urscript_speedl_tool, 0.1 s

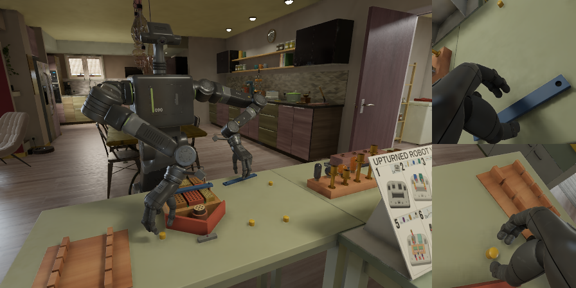R -168 421 617, -1 100 0, -73 0 -69, 35, tips 15 22 124, 24 72 125, 7 72 125, -10 40 66, -21 39 60. L 113 425 1039, 0 100 0, -57 0 82, 47, tips 15 -16 125, 24 -78 126, 6 -78 125, -10 -40 66, -22 -39 59. Base. Camera 462, 0 26 97, 100 1 0

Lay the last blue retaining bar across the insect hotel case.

speedl(in_tool([0.000, 0.000, 0.000, 0.00, 0.00, 0.00]), a=5) # right
rq_move(161) # right
set_thumb([0.000, 0.000, 0.000]) # right
set_index([0.000, 0.000, 0.000]) # right
set_middle([0.000, 0.000, 0.000]) # right
set_ring([0.000, 0.000, 0.000]) # right
set_little([0.000, 0.000, 0.000]) # right
speedl(in_tool([-0.005, 0.002, 0.007, 0.00, 0.00, 0.00]), a=5) # left
rq_move(130) # left
set_thumb([0.000, 0.000, 0.000]) # left
set_index([0.000, 0.000, 0.000]) # left
set_middle([0.000, 0.000, 0.000]) # left
set_ring([0.000, 0.000, 0.000]) # left
set_little([0.000, 0.000, 0.000]) # left
set_base([0.000, 0.000, 0.00])
